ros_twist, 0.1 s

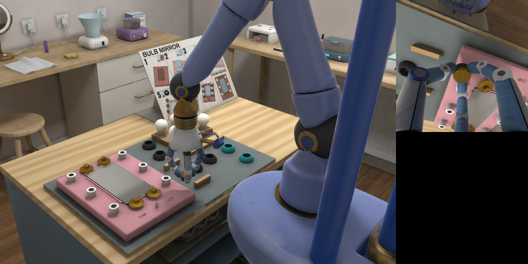R 344 107 89, -1 -1 -100, 17 99 -1, 22, tips 0 -18 146, 16 9 146, -17 10 146. Base. Camera -315 753 696, 61 -64 -46, -72 -69 1

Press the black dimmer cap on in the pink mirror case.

twist: {linear: {x: 0.001, y: 0.184, z: -0.005}, angular: {x: 0.00, y: 0.02, z: -0.65}}
gripper: {position: 0.007}
thumb: {thumb_x: 0.000, thumb_y: 0.000, thumb_z: 0.000}
index: {index_x: 0.000, index_y: 0.000, index_z: 0.000}
middle: {middle_x: 0.000, middle_y: 0.000, middle_z: 0.000}
cmd_vel: {linear: {x: 0.000, y: 0.000}, angular: {z: 0.00}}
